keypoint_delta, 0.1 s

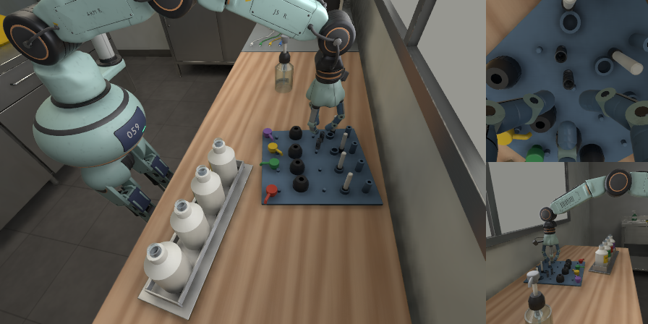R 182 455 544, 2 100 0, 28 -1 -96, 27, tips 0 -21 146, 18 11 147, -18 11 147. Base. Camera 556, -7 73 68, 100 10 0

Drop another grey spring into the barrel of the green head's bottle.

R502516501502500493499500502t500501500i500500500m500500500
